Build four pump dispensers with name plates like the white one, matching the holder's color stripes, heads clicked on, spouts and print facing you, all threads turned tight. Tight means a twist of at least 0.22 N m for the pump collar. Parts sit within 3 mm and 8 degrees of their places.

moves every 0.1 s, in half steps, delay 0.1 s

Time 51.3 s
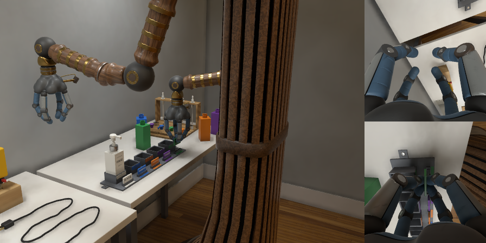C518 R496659669500600501523501403009t500486678i514501678m501514678r487499678e592557646 L369606595500600500599500489050t500535678i534500679m500465679r465500679e463556556

R506514489
R503502497
hold
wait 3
R501500501
hold
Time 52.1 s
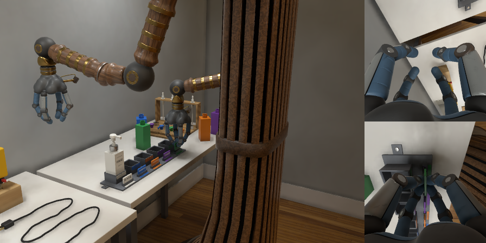C518 R496661667500600500524500403009t500486678i514501678m500515678r487500679e593557646 L369606595500600500599500489050t500535678i534500679m500465679r465500679e463556556

hold
R501502501493500504500
R501506501487500507500
R503510503490500507500
R503512503494500505500
R504508504
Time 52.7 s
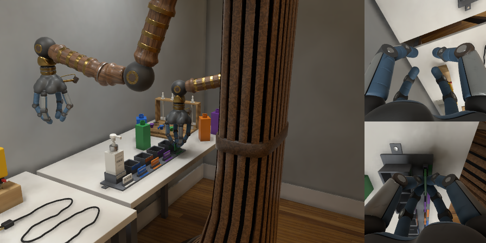C518 R496663667496600493524494403009t500486678i514501678m500515678r487500679e593557646 L369606595500600501599500489050t500535678i534500679m500465679r465500679e463556556

R504502504500500500500
R501504499504500496500t501506497m495493497r507505496
R499508496509500495500
R499510496511500495500
R500510494511500495500
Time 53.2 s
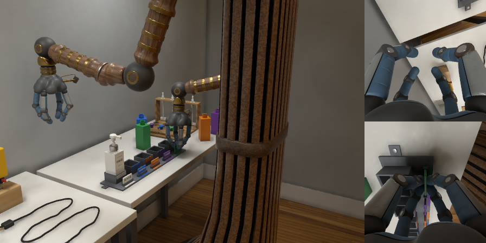C518 R496665668498600496524497403009t500486678i514501678m500514679r487500679e591557647 L369606595500600500599500489050t500535678i534500679m500465679r465500679e463556556

hold
hold
hold
Rt500503498i496497498m498497498r504503498
Rt500500501i499500500m500499500r501500500
Rt500499500i501500500m500501500r499500500
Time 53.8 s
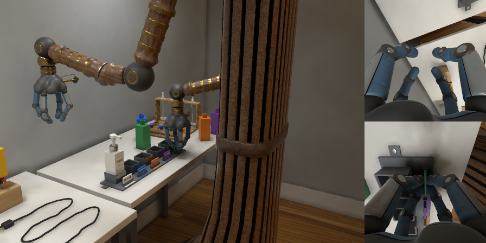C518 R496666667500600500524500403010t500486679i514501679m501515679r487500679e591558647 L369606595500600500599500489050t500535678i534500679m500465679r465500679e463556556

Rt500498500i502499500m499502500r498500500
Rt500497499i502499499m499502499r497500499
Rt500497500i503499500m499503500r496500500
R500500500t500492500i509499500m499509500r488501501
Rt500490500i514498500m499514500r482501501
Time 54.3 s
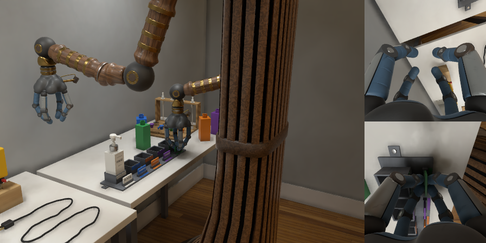C518 R496666667500600500524500403019t500481679i519501679m500519678r486500677e591557647 L369606595500600500599500489050t500535678i534500679m500465679r465500679e463556556

Ri511499500m499510500r480500502
Ri505499501m500504501r479498504
Rr480497506
Ri499500500r480495506
Rr480494507
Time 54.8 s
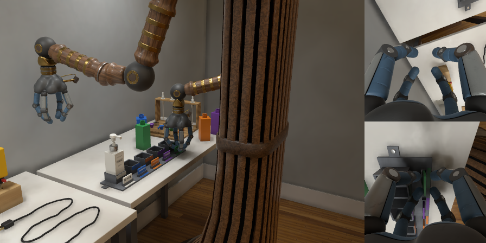C518 R497665667500600500525500403036t500473678i528500679m500528679r477504675e592557647 L369606595500600500599500489050t500535678i534500679m500465679r465500679e463556556

R493500501r480494508
R493488501r479493508
R493468501r479492507
R487450507500502497500r485491505
R473434512500504497500r491493503
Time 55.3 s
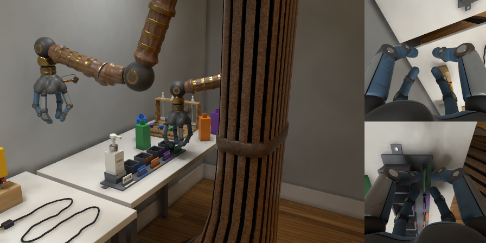C518 R495659667500600500525500403036t500473678i528500679m500528679r462499681e592557647 L369606595500600500599500489050t500535678i534500679m500465679r465500679e463556556

R454424519500506500500r496495502
R438424525500506500500r511503497
R426428529499506499500r514505496
R419432530499508499500r512504496
R416438533500508500500
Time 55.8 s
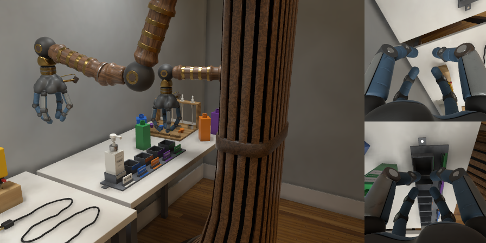C518 R477639674500600500519500402036t500473678i528500679m500528679r469499680e578560650 L369606595500600500599500489050t500535678i534500679m500465679r465500679e463556556

R416442533500508500500
R417454535500508500500
R417470537500506500500
R428490532
R448504524500502500500
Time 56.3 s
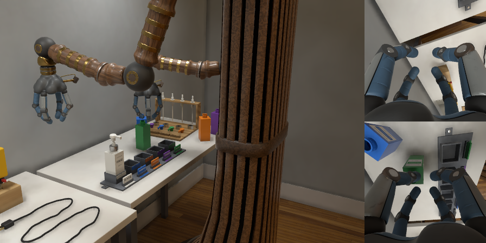C518 R454629684501600500513499401036t500473678i528500679m500528679r471500679e554561657 L369606595500600500599500489050t500535678i534500679m500465679r465500679e463556556

R473508515
R491504505
hold
hold
hold
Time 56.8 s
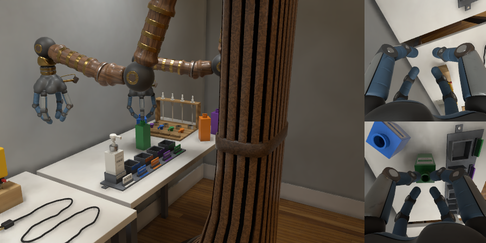C518 R450630686501600500512500401036t500473678i528500679m500528679r471500679e550561658 L369606595500600501599500489050t500535678i534500679m500465679r465500679e464556556

hold
R501506501t500493500i506500500m500506499r495500500
R501514501t500492500i507500500r494500500
R503524500m500506500
R503530500
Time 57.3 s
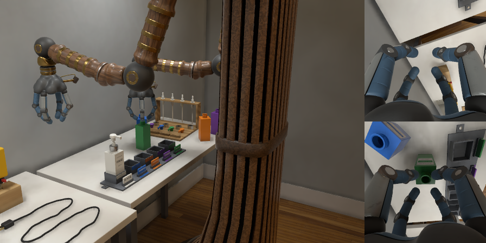C518 R450633686501600500512500401048t500466678i534500679m500533678r466500679e550561658 L369606595500600501599500489050t500535678i534500679m500465679r465500679e463556556

R503528500
R503520500
R503510500
hold
hold
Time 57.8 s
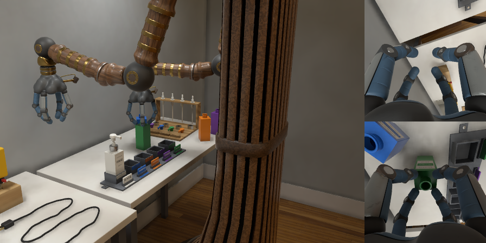C518 R450638686501600500512500401050t500465678i535500679m500535679r466500679e550561658 L369606595500600501599500489050t500535678i534500679m500465679r465500679e464556556

Rt500502500i497500500m500498500r502501500
Rt500504500i495500500m500495500r505500500
Ri495500500
Rt500504500i495500500m500495500r505500500
Rt500504500i495500500m500495500r505500500
Rt500504500i495500500m500495500r505500500
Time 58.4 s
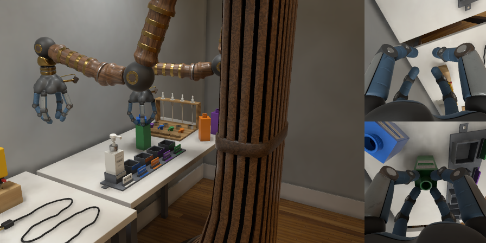C518 R450638686501600500512500401038t500471678i528500679m500528679r472500679e550561658 L369606595500600501599500489050t500535678i534500679m500465679r465500679e463556556

Rt500504500i495500500m500495500r505500500
Rt500504500i495500500m500495500r505500500
Rt500504500i495500500m500495500r505500500
Rt500504501i500500499m500495500r505500500
Rt500504501i501500500m500494500r505500500
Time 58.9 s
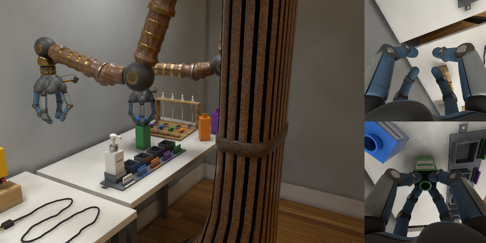C518 R450638686501600500512500401025t500477679i523500679m500522679r479500679e550561658 L369606595500600501599500489050t500535678i534500679m500465679r465500679e463556556

Rt500505500m500500499r500500499
Rt500503498i496500498m499495497r505501497
Rt500508495i487500494m499486493r513501493
Rt500513492i480500489m499477487r521500488
Rt500514491i479500488m500476486r522500487
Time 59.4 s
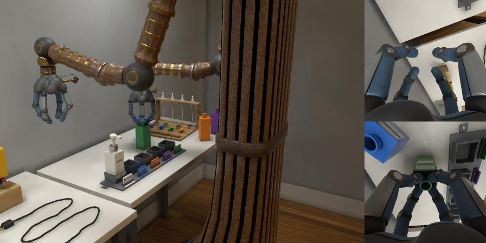C518 R450638686501600500512500401021t500480678i521500678m500520679r481500678e550561658 L369606595500600501599500489050t500535678i534500679m500465679r465500679e463556556

R503496500501502501500t500514492i480501489
R507478499501510501500
R513458496500524500500t500509495i487501493m499484491r515501492
R530446491500548500500t500510495i486501493m499482491r516501492
R546442487500570500500t500511494i483501491m499480489r518501490
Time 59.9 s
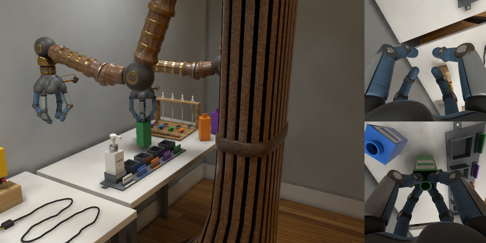C518 R453631685500600500491500400021t500480678i521500678m500520679r481500678e554561657 L369606595500600501599500489050t500535678i534500679m500465679r465500679e464556556

R551448484499580499500t500513493i481501490m499478488r520501489
R554462485499584499500t500514492i480501489m499477486r521501487
R556476483499584499500
R558486483500584500500r521501488
R566496479500580500500
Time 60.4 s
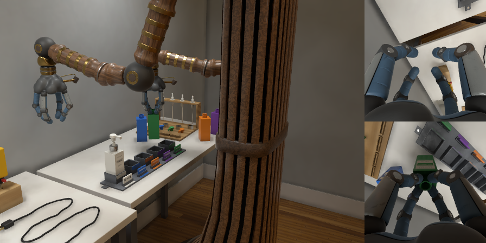C518 R467621680500600500423500437020t500480678i521500678m500520679r481500678e568561652 L369606595500600501599500489050t500535678i534500679m500465679r465500679e463556556

R573506475499574499500
R563512479499556499500
R547512486500534500500
R527508491500516500500
hold
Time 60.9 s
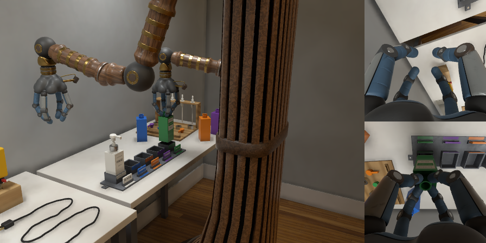C518 R482623675499600500403500477020t500480678i521500678m500520679r481500678e582560646 L369606595500600501599500489050t500535678i534500679m500465679r465500679e463556556

hold
hold
R503504503499498501500
R504510504
R504514502499498501500
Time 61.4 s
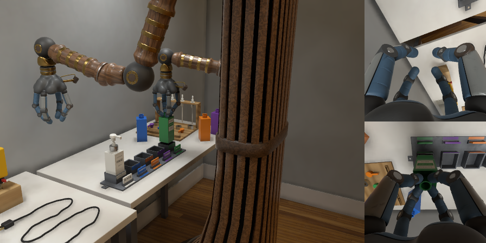C518 R481625676499600499403499477020t500480678i521500678m500520679r481500678e582559646 L369606595500600501599500489050t500535678i534500679m500465679r465500679e463556556

R503518500
R503526500
R501532499
R501534499
R503532500
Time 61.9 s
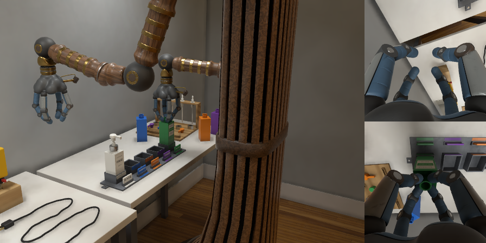C518 R481633676499600499403499476020t500480678i521500678m500520679r481499678e582559646 L369606595500600500599500489050t500535678i534500679m500465679r465500679e463556556

R503524500
R503514500
R503506500
hold
Rt499511494i484502491m499480489r518501490
Rt499513493i482502490m499478487r520501489
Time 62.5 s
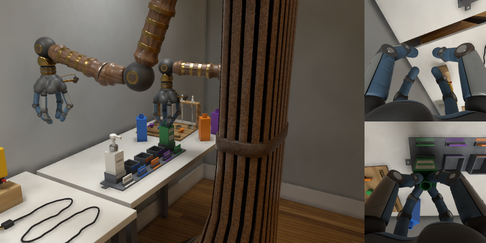C518 R482636676499600499403499476022t500479678i522500678m500521679r480499678e582559646 L369606595500600501599500489050t500535678i534500679m500465679r465500679e463556556

Rt500510494i485502492m500483490r516501491
Rt500504498i495500497m500494497r506500497
Rt500499500i501500500m500501500r499500500
Rt500499500i501500500m500501500r499500500
Rt500498500i501500500m500502500r498500500
Rt500498500i502500500m500502500r498500500
Rt500494500i506500500m500507500r493500500
Rt500486500i512500500m500514500r485500500
Rt500484501i510500501m500516500r483501501
Rt500486501i506500501m500511500r485501500
Rt500491501m500503500r490501500
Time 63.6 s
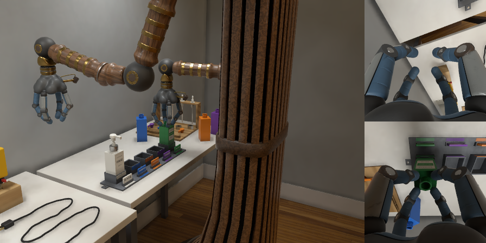C518 R482636676499600499403499476052t500464678i533500678m500535678r465500678e582559646 L369606595500600501599500489050t500535678i534500679m500465679r465500679e463556556

R501500499t500499500i498500499m500498499r500500499
R500494500t500509498i490500496m500489497r513500497
R501474501t500516495i483500492m500482493r522500493
R498454504t500515494i482500491m500481491r522500491
R482450522500502500500t500496503i510500504m500507504r493500504
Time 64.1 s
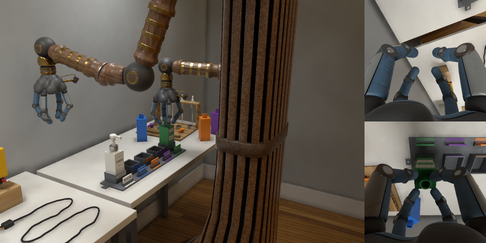C518 R481633676499600499403499476033t500471675i521500673m500524674r476500673e582559646 L369606595500600500599500489050t500535678i534500679m500465679r465500679e463556556

R461458546500504500500t500492505m500514507r486500507
R437474570501506499500
R423490587501506499500t500498501
R418500594500506500500
R418504594500506500500
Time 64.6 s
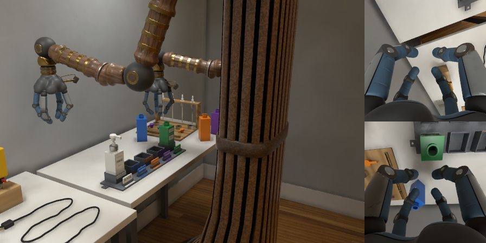C518 R466625693499600499402499480049t500466679i534500678m500534679r466500679e560562655 L369606595500600500599500489050t500535678i534500679m500465679r465500679e463556556

R423508587501506499500
R430514580503506500500
R445516561
R462514541
R484508521
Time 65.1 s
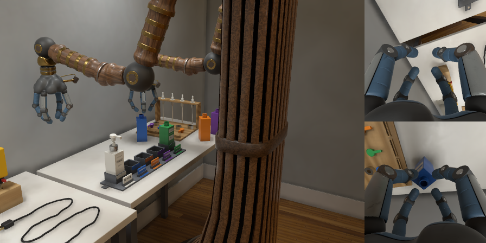C518 R446629715501600499401501484049t500465679i534500679m500534679r465500679e538558667 L369606596500600500599500489050t500535678i534500679m500465679r465500679e464556556

R497502506
hold
hold
hold
hold
